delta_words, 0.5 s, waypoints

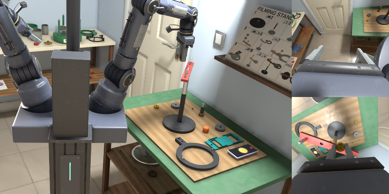R 239 551 1608, 3 100 3, -25 -3 97, 29. L -503 523 1652, 54 64 55, 57 20 -80, 110. Base. Camera 1717, 4 44 90, 99 -10 0

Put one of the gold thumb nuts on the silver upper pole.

R right 17 down 7 near 29 tipnear 2 ccw 6 tipleft 2 close 29 L away 1 B500500500
